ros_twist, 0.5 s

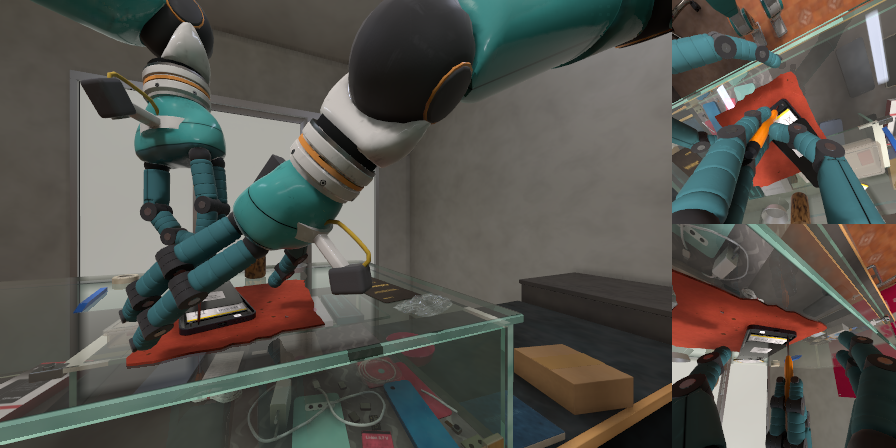R 434 -21 47, 56 46 -69, -64 77 0, 119, tips 0 -69 145, 12 67 147, -12 67 147. L 470 22 91, -6 -5 -100, 49 87 -7, 0, tips 0 -7 136, 12 -23 156, -12 -14 155. Base. Head -22 0. Camera 191 -34 114, 92 -38 0, -38 -92 0

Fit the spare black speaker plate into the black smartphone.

right_twist: {linear: {x: 0.000, y: 0.000, z: 0.000}, angular: {x: 0.00, y: 0.00, z: 0.00}}
right_gripper: {position: 0.119}
right_thumb: {thumb_x: 0.000, thumb_y: 0.000, thumb_z: 0.000}
right_index: {index_x: 0.000, index_y: 0.000, index_z: 0.000}
right_middle: {middle_x: 0.000, middle_y: 0.000, middle_z: 0.000}
left_twist: {linear: {x: 0.003, y: -0.011, z: 0.003}, angular: {x: 0.00, y: 0.00, z: 0.00}}
left_gripper: {position: 0.000}
left_thumb: {thumb_x: 0.000, thumb_y: 0.000, thumb_z: 0.000}
left_index: {index_x: 0.000, index_y: 0.000, index_z: 0.000}
left_middle: {middle_x: 0.000, middle_y: 0.000, middle_z: 0.000}
cmd_vel: {linear: {x: 0.000, y: 0.000}, angular: {z: 0.000}}
head: {pan: 0.00, tilt: 0.00}
